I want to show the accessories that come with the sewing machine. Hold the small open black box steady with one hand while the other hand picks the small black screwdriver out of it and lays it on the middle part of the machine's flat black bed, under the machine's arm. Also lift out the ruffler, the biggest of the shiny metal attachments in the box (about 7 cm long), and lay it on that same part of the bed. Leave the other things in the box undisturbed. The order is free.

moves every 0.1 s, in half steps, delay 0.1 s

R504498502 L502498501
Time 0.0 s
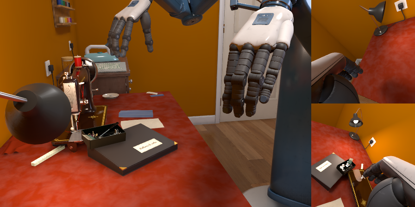C517 R481524515500600501439501421136t521485675i530648677m506649678r482650673l460647646e546488635 L550538399500600500561500579136t521515675i530352677m506351678r482350673l460353646e654548444

Li499500500m500502500
Li497500500m500527498r500515502l500503502
R503496499 L504498500i494500500m500562479r501559491l502531509
Li493500499m502575446r502583458l509576494
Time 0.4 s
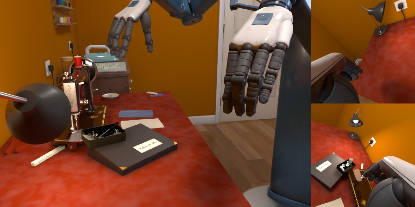C517 R481524515500600501439501421136t521485675i530648677m506649678r482650673l460647646e546488635 L550538399500600500561500579125t521516675i526351677m505386673r482377674l461364651e654548444

Lm503552440r503567425l510584454
Lm502521460r502529437l506551436
Lm501504485l501512453
Lm501501491r501500493l500499483
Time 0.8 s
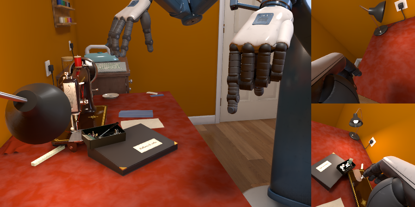C517 R481524515500600501439501421136t521485675i530648677m506649678r482650673l460647646e546488635 L550538399500600500561500579097t521516675i522357678m508438613r485443599l470447597e654548444

Lr501500497l500498494
Ri499500500m500497500 Ll501499496
Ri497500500m500473498r500485502l500497502 Ll501500497
Ri494500500m501438479r501441491l502469509 Ll501500498
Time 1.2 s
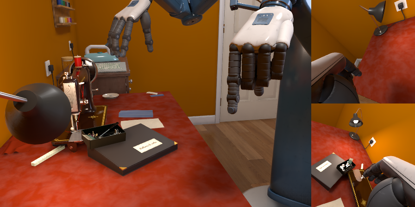C517 R481524515500600501439501421136t521485675i529648677m506640678r482646673l460646646e546488635 L550538399500600500561500579097t521516675i522357678m509438606r486443594l470445586e654548444

Ri493500499m502425446r502417458l509424494
Rm503448440r503433425l510416454
Rm502480460r502472437l506449436
Rr501496469l501488453
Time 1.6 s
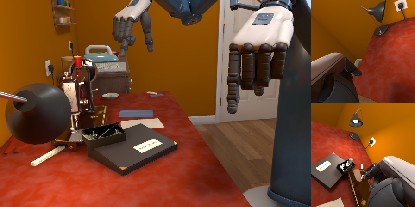C517 R481524515500600501439501421098t521484675i522644678m508564619r485557612l469557619e546488635 L550538399500600500561500579097t521516675i522357678m509438606r486443594l470445585e654548444

Rm500499491r501500493l500501483
Rr501500497l500502494
Rr500500498l501501496e500510496
Rl501500497e504524488
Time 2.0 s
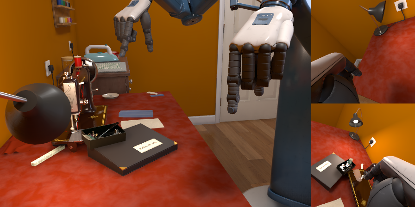C517 R481524515500600501439501421097t521484675i522643678m509562606r486557594l469555587e546488635 L550538399500600500561500579097t521516675i522357678m509438606r486443594l470445585e654548444

Rl501500498e506536483
Re507538481
Re506538479
R500502491502496501500t500503501i500498500e497538474 L494500504504500504500t500497501i500502500e499498493
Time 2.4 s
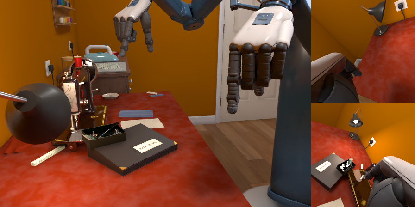C517 R481524515500600501439501421097t521484675i522643678m509562606r486557594l470555585e548494632 L550538399500600500561500579097t521516675i522357678m509438606r486443594l470445585e654548444

R495512475502486501500t500507501i500495500e476526472 L477506506511502510500t500493501i500505500e503498481
R489520463502480501500t500509501i500493499e457506478 L464510509515504514500t500491501i500507499e506498470
R488522458502478501500t500510500i500495498 L459510511518504518500t500490500i500505498e508498466
R488520458502478501500t500510500 L460510513518504518500t500490500e512498468
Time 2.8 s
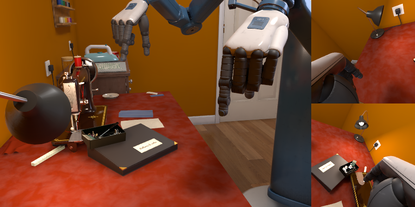C517 R479528508500600503449502414081t522495677i522632679m509562606r486557594l470555585e542498627 L543540401491599509563499578081t522505677i522368679m509438606r486443594l470445585e655547439

R489518459501476503500t500510500i500495499 L461510514518504518500t500490500i500505499e514498467
R491518460501476503500t499510500i499493500 L461510514519504521500t500490500i500507500e514498467
R492520458499478502500t500510500i500491500 L460510513519504521500t500490500i500509500e515496465
R490520457500478500500t500511500i500490500 L460510513519504521500t500489500i500510500e517496466
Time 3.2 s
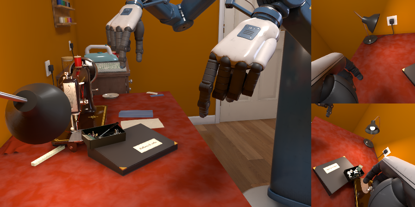C517 R477532501499600505462504407066t521506677i521625678m509562606r486557594l470555585e533495624 L535543404482596520565497576066t522494677i522375678m509438606r486443594l470445585e657547433

R488520458500478500500t500511500i500490500 L460510513519504521500t500489500i500511500e515494465
R488520458499478502500t500510498i500489494 L460512513519504521500t499489500i499511500e515494465
R489520459499478502500t500509493i500489488 L461512511518504518500t500490500i500510500e515492465
R490518457499478502500t501510485i501491483 L461510514518504518500t500490500i500510500e514492467
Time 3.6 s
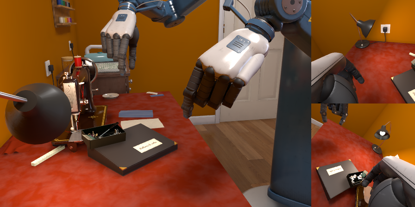C517 R474537492498600506478505403044t521520675i522610674m509562606r486557594l470555585e522489619 L525545407471590532568496573045t521480677i521389678m509438606r486443594l470445585e660546426

R489518459499478502500i502492485 L460510513519504521500t500491500i500510500e513492466
R489520459499478502500t500503492i502492491 L460512513519504521500t500491500i500511500e513492466
R489520459499478502500t501504492i502491497 L460512513519504521500t500490500i500511500e510490467
R489520459499478502500t501507493i501490500 L460512513519502521500t500490500i500511500e507488468
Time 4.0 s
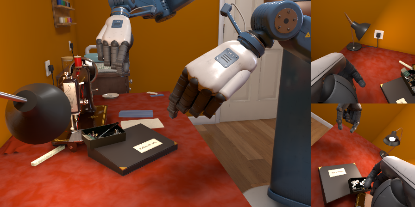C517 R471542482496600508496507400028t523530659i524596656m509562606r486557594l470555585e507481611 L514548411461580545572495569024t521467677i522404678m509438606r486443594l470445585e663543417

R489518459499478502500t502509495i501489500 L460512513519502521500t500490500i500511500e505486469
R489518459499478502500t501509499i500495500 L460514513518502518500t500490500i501511500e502486470
R489520459499478502500t501507500i500495500 L460512513518504518500t500490500i501505500e496484469
R488522458499478502500t500507500i500497500 L460514513520504519500t500501500e491488478
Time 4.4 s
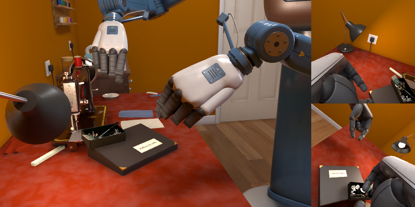C517 R468547473494599509512509401013t524541655i525588657m509562606r486557594l470555585e500481601 L504551414454569556574495567005t521454677i523416678m509438606r486443594l470445585e663540410

R489520456500478500500t500508500 L460514513519502521500t501492497i502511497m500500498r499499498l500500498e487494495
R489518459499478502500t500502498i501494497m500500498r500500499l500500499 L461514516519502521500t500499500i500501500m499500500r499500500l500500499e481500511
R489518459499478502500t500498500i500499500m500501500r500501500 L461516519517502520500t499497501r500500501l500500501
R489520463499478502500t500500501m500500501r500500501 L462518521516502517500t499500501m500500501l500500501
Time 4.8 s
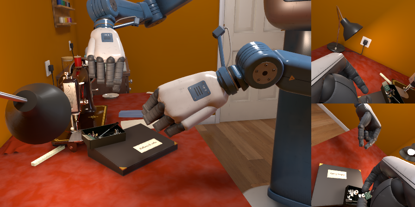C517 R465551466493599508526510404005t524546654i526583655m509561604r486557593l470556584e497488592 L496553417449557565577497564000t522450676i523421677m509438605r486443593l470444584e662539409

R488518467502478501500t500502500i500499500m500500501r500500501 L465522525516502517500t501492498i501508498m500500498r500499499l501500499
R488518476501480503500t501511496i502490495m500500497r500500497l501500498 L467522526513500513500t500499500i499499500m500500499r500499500l501500500
R485516481501482503500t500503500i500501500m500501500r500500499l501500501 L472526529
R486516488498484504500i499503501r500500501 L477522533i499495501m500500501r500500501
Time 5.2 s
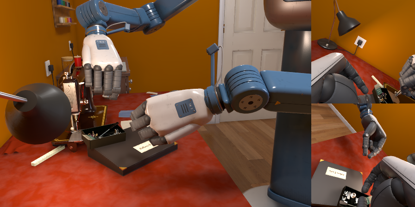C517 R462556459491599508542511410000t525552653i526580654m509562603r486557592l470555583e495496579 L487558423445544571578498562000t521448676i523419678m509438605r486442594l470444585e656539413

R486514493498484504500m500500502 L479524537
R486514497498484504500i500501501 L481524533
R486514497498486504500t500499500 L483526534
R487514500498488504500 L487526529
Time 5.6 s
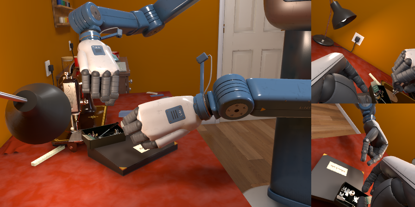C517 R458559457489599506551511415003t524549655i526584656m509562605r486557594l470555585e495497576 L483563429445544571578498562000t521449677i523418678m509438606r486443594l470445585e652540417

R487510503498488504500 L489522530
R489508504501490503500 L490520524
R490508502501490503500 L491516522
R491508500499492502500 L492514521
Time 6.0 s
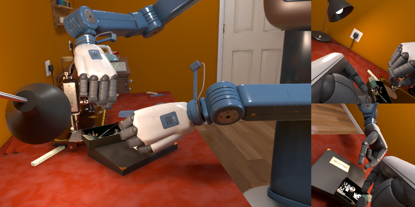C517 R455562457487599504558511419003t524549655i526584657m509562605r486557594l470555585e494498573 L480569434445544570578498563000t521449677i523418678m509438606r486443594l470445585e649540421

R493506501499492502500 L495512520
R495504502499494502500 L495510515
R495504502499494502500 L496508512e485492490
L498504508
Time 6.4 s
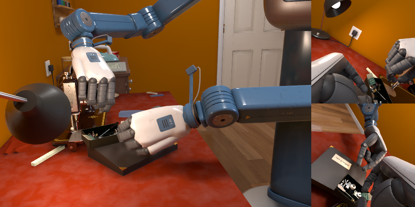C517 R453564458486599503563511423003t524549655i526584657m509562605r486557594l470555585e494499571 L478572438445544570578498563000t521449677i523418678m509438606r486443594l470445585e647540423

hold
hold
L504496502
hold
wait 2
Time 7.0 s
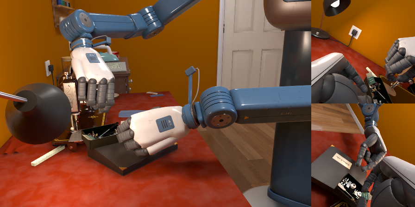C517 R453564458485599503563511423003t524549655i526584657m509562605r486557594l470555585e494499571 L478572439444545570578498563000t521449677i523418678m509438606r486443594l470445585e647540422

R504496500 L504494500
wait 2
R504496502 L504496502
hold
R505498503 L501498503
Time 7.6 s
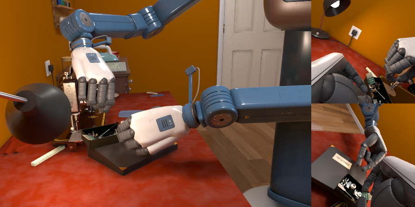C517 R453564458485599503563511423003t524549655i526584657m509562605r486557594l470555585e494499571 L478572439444545570578498563000t521449677i523418678m509438606r486443594l470445585e647540422

R523510512504496497500 L490500511499502502500e478484482
R543524522508492493500 L478502518499504502500e463472470
R553532524509492491500 L472504520e456466467
R547530522509494491500 L477506520e459468470
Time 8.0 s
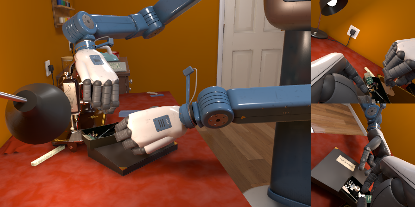C517 R457567460487599505565512425003t524549655i526584657m509562605r486557594l470555585e495499572 L476572441445544571579499562000t521449677i523418678m509438606r486443594l470445585e644538420

R536530518507496495500 L483506516e466474478
R521528513504496497500 L488506514497502501500
R512526508501498498500 L494506512
R507520504 L495504509500500500500e479486492
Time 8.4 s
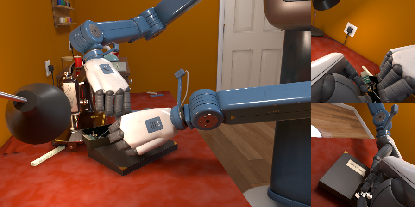C517 R464574464491599509569513429003t524549655i526584657m509562605r486557594l470555585e497501574 L471575444446545571580500561000t521449677i523418678m509438606r486443594l470445585e638532415

R505510503 L499502506e486488493
hold
hold
hold
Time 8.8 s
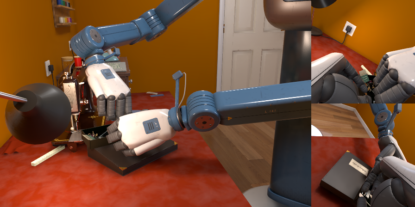C517 R465577464492599509569512428003t524549655i526584657m509562605r486557594l470555585e497502574 L470576445446545571579499561000t521449677i523418678m509438606r486443594l470445585e637532414

R502498501
L504498502
L504500502
L504502502
L502500501
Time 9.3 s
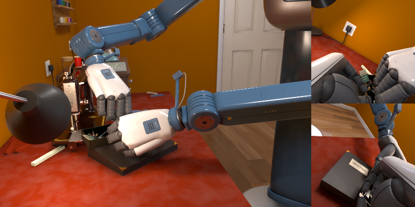C517 R465577465492599509569512428003t524549655i526584657m509562605r486557594l470555585e497502574 L470576445446544571579499561000t521449677i523418678m509438606r486443594l470445585e637532414

L502502501
hold
Li499498501
hold
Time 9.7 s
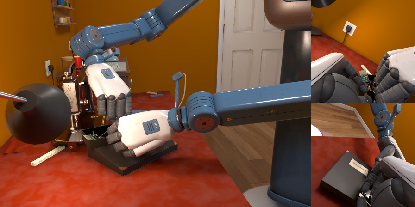C517 R465577465492599509569512428003t524549655i526584657m509562605r486557594l470555585e497502574 L470576445446544571579499561000t522449677i523419678m509438606r486443594l470445585e636531414

hold
Li499497501
hold
hold
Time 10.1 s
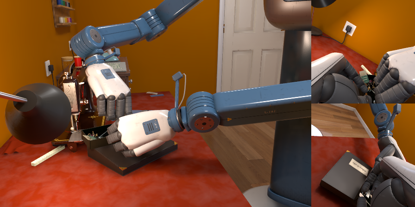C517 R465577465492599509569512428003t524549655i526584657m509562605r486557594l470555585e497502574 L470576445446544571579499561000t522449677i523419678m509438605r486443594l470445585e636531414

hold
Li499496501
hold
hold
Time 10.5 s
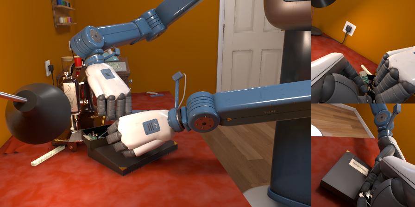C517 R465577465492599509569512428003t524549655i526584657m509562605r486557594l470555585e497502574 L470576445446544571579499561000t522449677i523419678m509438605r486443594l470445585e636531414

Li499496500
hold
hold
Li499496501
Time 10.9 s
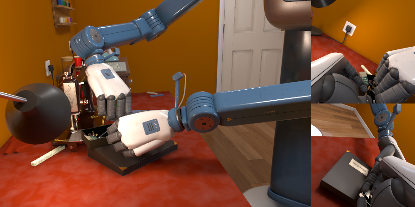C517 R465577465492599509569512428003t524549655i526584657m509562605r486557594l470555585e497502574 L470576446446544571579499561000t522449677i523418678m509438606r486443594l470445585e636531414

hold
hold
hold
Lt499500499
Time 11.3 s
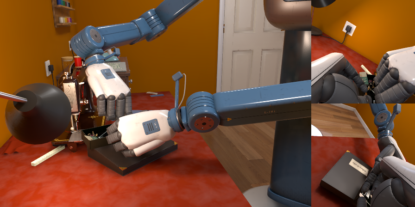C517 R465577464492599509569512428003t524549655i526584657m509562605r486557594l470555585e497502574 L470576446446544571580499561000t522449677i523418678m509438606r486443594l470445585e636531414

hold
Lt499500500
R503500499 Li499499500
R503502499498502499500 Lt501494498i501506498m500500497r500500497l500500498
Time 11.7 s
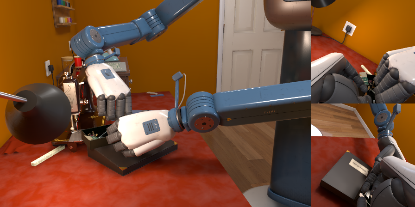C517 R465577465492599509569512428003t524549655i526584657m509562605r486557594l470555585e497502574 L470576446446544571579499561000t521449676i523418678m509438606r486443594l470445585e636531414

R503504499 Lt501488496i502512496m500501495r500500496l500500496
R503504499 Lt501488496i502512496r500500496l501500496
R504502497 Lt500491497i501508497m500500495r500500496l501499496
R504502497 Lm500500495r500500496l501499496
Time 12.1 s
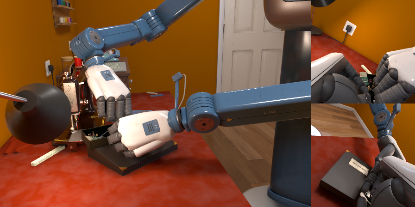C517 R465578464492599508568511428003t524549655i526584657m509562605r486557594l470555585e498503574 L470577445446545571579499561000t523443674i524425675m509439601r486443590l470444581e636531414

R504502500 L504498502t499507503i499492503m500500505r500500505l500500505
R504502500 Lt499503501i499496501m500500506r499500505l500501505
R503502499 L504500502t499506502i499493502m500499506r499499505l500501505
R502498501i499501500 Lt498505502i499494502r500500502
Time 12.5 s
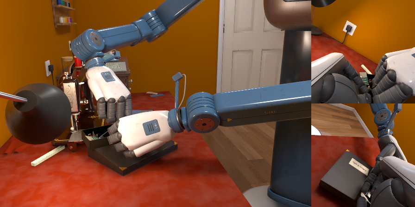C517 R465579464492599508568511428003t524549655i526584656m509562605r486557594l470555585e498503573 L470577445446544571579499561000t523445675i523422677m509438604r486443593l470444584e636531414

Lt498506501i499494502m500500501r500500501
R502496501 Lt498505501i499494502
Lt498504501
Li498495502
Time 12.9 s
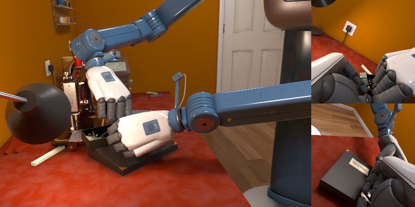C517 R465579464492599508568511428004t524548655i525585656m509562605r486557594l470555585e498503573 L470577445446544571579499561000t522450677i523419678m509438605r486443594l470445585e636531414

Lt497502500i498495501
hold
Rt500501500
Rt500505500i500496500 L504502502
Rt500505500 Lt498501500
Rt500499500i501495500 L504500502t498500500i499495501
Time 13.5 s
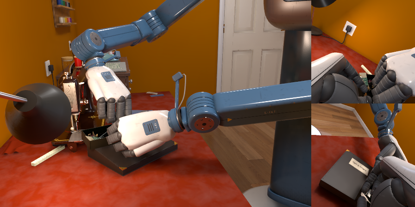C517 R465579464492599508568511428001t524550655i525583657m509562605r486557594l470555585e498503573 L470576445446544571579499561001t522451677i522418678m509438605r486443594l470445585e636531414

Rt500499499i501495500
Ri501495500
R502498501i500498500
R502500501t500503499i500499499m500500499r500500499l500500499 Lt498500500
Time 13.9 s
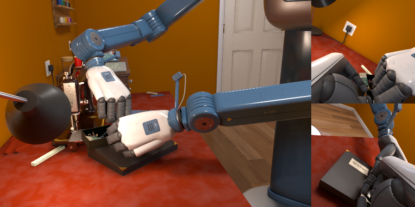C517 R465579464492599508568511428000t524550654i526578657m509562605r486557594l470555585e498503573 L470576445446544571579499561001t521450677i522417678m509438605r486443594l470445585e636531414

Rt500504499i500498498m500500496r500500496l500500496
Rm500500495r500500496l501500496
Rt500503499i500497499m500500495r500500496l501501496 Lt498500500
Rm500500495r500500496l501501496
